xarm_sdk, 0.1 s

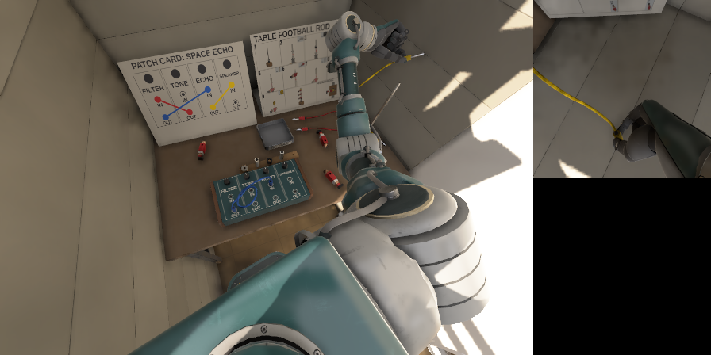R 413 -685 1039, -78 -56 -29, 59 -81 -2, 1, tips 16 36 124, 16 59 125, 6 45 63, -10 43 56, -22 42 51. Head -30 63. Camera 108 -37 1398, 39 -22 -89, -50 -87 0
arm.set_servo_cartesian([413.2, -685.0, 1039.0, -176.9, 72.9, 38.8])
arm.set_gripper_position(7)
arm.move_thumb(15.5, 36.3, 124.0)
arm.move_index(16.3, 59.3, 125.1)
arm.move_middle(6.4, 44.9, 62.9)
arm.move_ring(-10.3, 42.7, 56.3)
arm.move_little(-21.8, 41.6, 50.8)
head.move(-29.9, 62.9)

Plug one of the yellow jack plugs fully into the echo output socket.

arm.set_servo_cartesian([403.2, -673.0, 1089.3, -177.7, 77.0, 46.1])
arm.set_gripper_position(4)
arm.move_thumb(18.5, 53.3, 118.0)
arm.move_index(19.3, 41.3, 118.1)
arm.move_ring(-10.4, 43.0, 56.2)
arm.move_little(-21.4, 41.6, 50.7)
